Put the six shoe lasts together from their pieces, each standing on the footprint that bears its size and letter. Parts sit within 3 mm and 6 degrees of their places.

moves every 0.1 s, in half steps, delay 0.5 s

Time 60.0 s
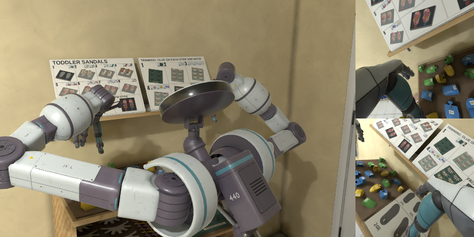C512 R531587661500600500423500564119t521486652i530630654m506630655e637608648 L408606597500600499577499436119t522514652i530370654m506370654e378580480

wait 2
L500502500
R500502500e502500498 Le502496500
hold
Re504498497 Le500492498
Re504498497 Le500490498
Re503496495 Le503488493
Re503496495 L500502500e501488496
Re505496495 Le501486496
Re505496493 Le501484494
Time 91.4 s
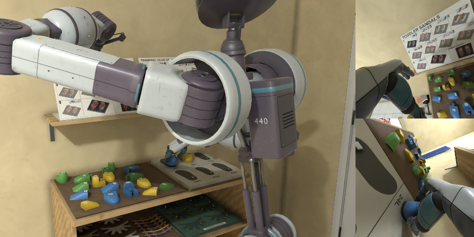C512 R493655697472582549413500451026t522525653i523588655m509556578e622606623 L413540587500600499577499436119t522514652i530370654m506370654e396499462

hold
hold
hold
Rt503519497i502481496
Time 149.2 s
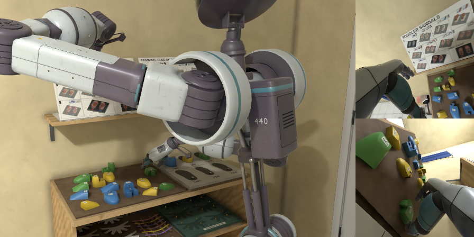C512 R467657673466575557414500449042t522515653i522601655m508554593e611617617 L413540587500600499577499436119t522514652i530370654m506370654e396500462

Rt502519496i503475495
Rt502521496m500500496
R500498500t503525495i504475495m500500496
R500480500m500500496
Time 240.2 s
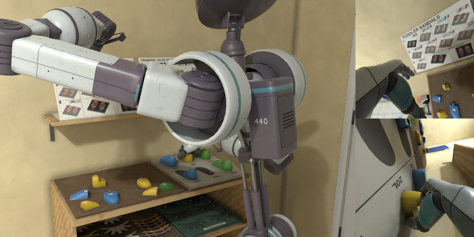C512 R510659724465568564412500452025t521526653i523587654m509556579e610623611 L413539587500600499577499436119t522514652i530370654m506370654e396500462

R500502500t502516497i502484497
Rt500504499i500496499
Rt500499500i500501500
hold
R500500500t500499500
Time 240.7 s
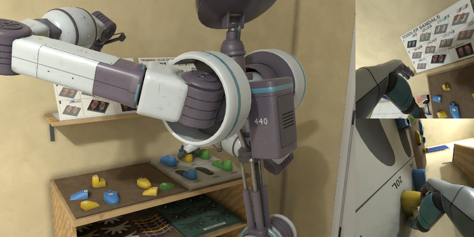C512 R510659724465569564412500452025t521526653i523587654m509556579e611623611 L413539587500600499577499436119t522514652i530370654m506370654e396500462

R500494500i500501500
R500478500t501497500i500503500
R500458500t500493500i499508500m500499505
R496440493498502500500t500491500i499511500m500500507
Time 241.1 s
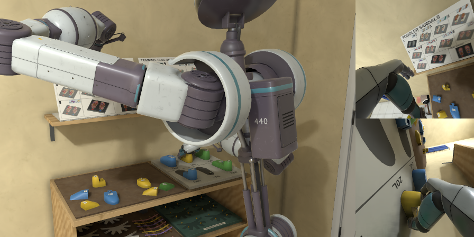C512 R511659724465569564412500452028t521524653i522589655m509556579e611623611 L413539587500600499577499436119t522514652i530370654m506370654e396500462

R494436479496508499500t500490500i499511500m500500507
R484446448491516496500t500491500i499511500m500500507
R476464419487526494500i500507500m500499506e518518468
R469482394480534494500i500504500m500499505e504536450
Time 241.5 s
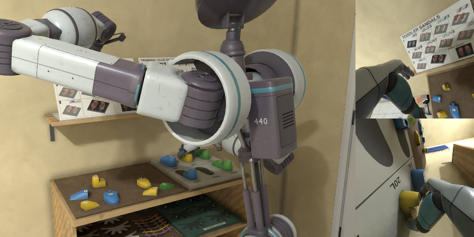C512 R510656724465569564412500452031t521522653i523591655m509556579e611622611 L413540587500600499577499436119t522514652i530370654m506370654e396500462

R464490381476540494500e486548440
R461496377477542496500e469554435
R461498377475542499500m500500501e455558429
R463500377475542499500e444558425
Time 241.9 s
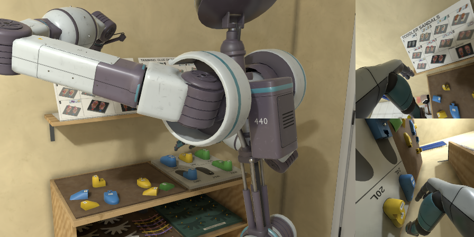C512 R509645717472572563408500460049t521510653i521605655m509555589e615620611 L413539587500600499577499436119t522514652i530370654m506370654e396500462

R465496376476544501500e436554423
R465498376474544503500e429552418
R465500376474542503500e426548413
R466500378475542505500e424542407
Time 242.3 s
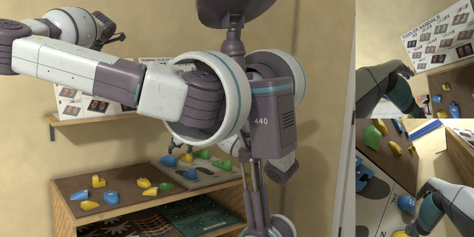C512 R502643692492582557401499487052t521508653i521607655m509554592e613629600 L413539587500600499577499436119t522514652i530370654m506370654e396500462

R466498378477542507500e431534408 L500498500
R468502382477540509500e466522433
R470504390479538508500e500510467
R476508411483532507500e511502484
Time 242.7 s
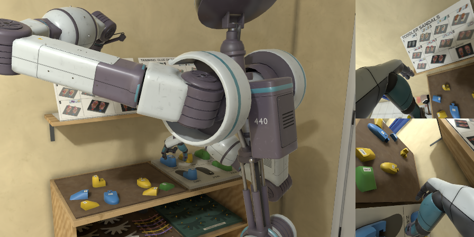C512 R496643666505591542402497518052t521508653i521607655m509554593e601641583 L413540587500600499577499436119t522514652i530370654m506370654e396500462

R483514434487522507500e516500491
R490524459493512504500e518500490
R495528483496506503500e516500491
R497520496e509502492
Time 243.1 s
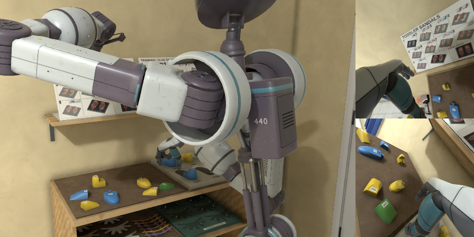C512 R490643641509597525412496547052t521508653i521607655m509554593e590648565 L413540587500600499577499436119t522514652i530370654m506370654e396500462

Re503502495
R500502500
hold
R502504500t500502500i500499500
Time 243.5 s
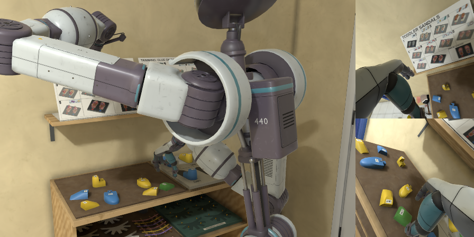C512 R487646629508598517420497559052t521508653i521607655m509554593e593648563 L414540587500600499577499436119t522514652i530370654m506370654e396500462

R502516500t500506500i500495500
R500534500500500498500t500509500i500492500
R502552498t500511500i500490500
R502560498t500511500i500490500
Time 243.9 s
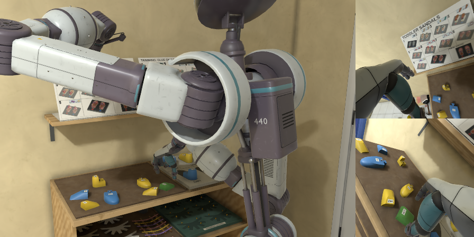C512 R486648628508598516420497560052t521508653i521607655m509554593e594648561 L413539587500600499577499436119t522514652i530370654m506370654e396500462

R502554498500498500500t500510500i501489500
R500538500t500509500i501489500
R500518500t500509500i501489500
R502508500t500509500i500495500
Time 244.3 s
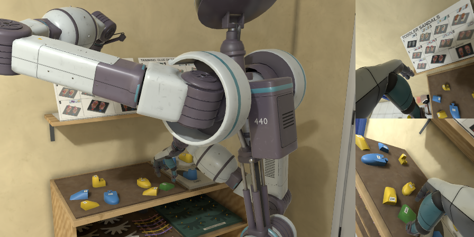C512 R487653628509598516420498560042t521515653i521601655m509554593e595648560 L413539587500600499577499436119t522514652i530370654m506370654e396500462

Rt501501499
R500508502t502506498i501490497m500500497
Rt503512497i503483496m500499496
Rt503516497i503483496
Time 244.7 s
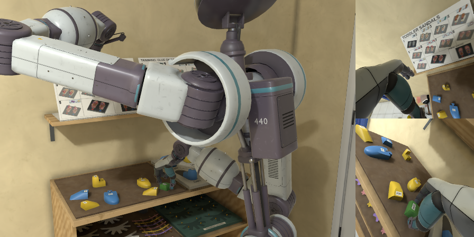C512 R487662628509598516419498559025t521526653i522588655m509554593e599648557 L414539587500600499577499436119t522514652i530370654m506370654e396500462

R500502502t502517497i502484496m500500496
R500486502i502484496m500500496
R500462502t503518497m500500496
R505434505500498500500m500500496
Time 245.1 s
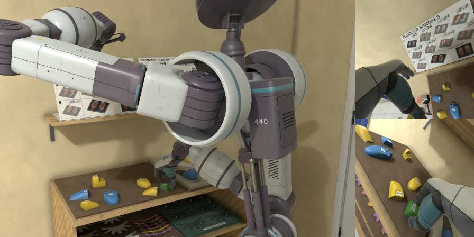C512 R487662628509598515419498559023t520527653i522585654m509554591e599648557 L413540587500600499577499436119t522514652i530370654m506370654e396500462

R514422509500494500500
R536432527500486500500t501517496m500500496
R558454546500476500500
R582476565498466500500m500501497
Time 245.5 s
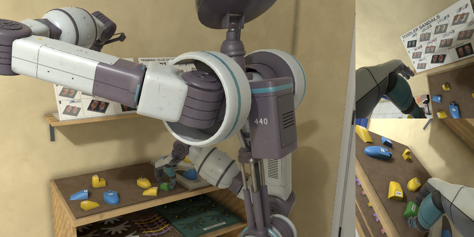C512 R487660628509598515419498559022t521527653i523584654m509554586e598649557 L413540587500600499577499436119t522514652i530370654m506370654e396500462

R599488576498458500500e615450567
R606496583500456500500e620440562
R606498583500456500500e615434557
R605498585498456500500e605428555
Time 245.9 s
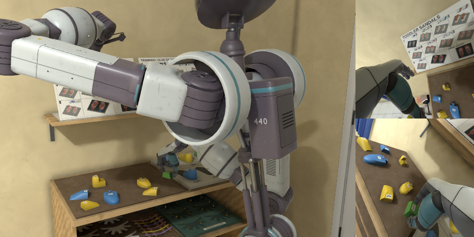C512 R492646632508598517415498553021t521527653i523585654m509554582e598647565 L413539587500600499577499436119t522514652i530370654m506370654e396500462

R605498585498456500500e590428551
R605498585498456500500e575432548
R607502585500456500500e560436547
R605500585500456500500e547440550
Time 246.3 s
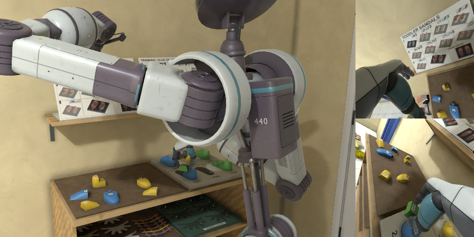C512 R511644647503598518404498527022t521527653i523585654m509555580e620638578 L414539587500600499577499436119t522514652i530370654m506370654e396500462

R603498586500456500500e533442553
R602500582500456498500e521444555
R595500579500460498500
R580506566500466498500
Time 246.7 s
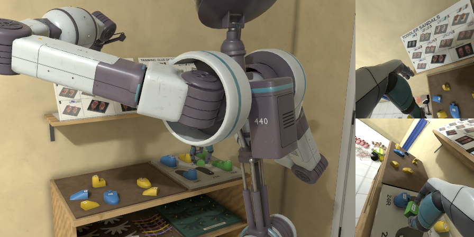C512 R532644664497598517400497495022t521527653i523585654m509555580e639624588 L413540587500600499577499436119t522514652i530370654m506370654e396500462

R563512549499474496500
R536520529499484496500
R515526513
R504524501
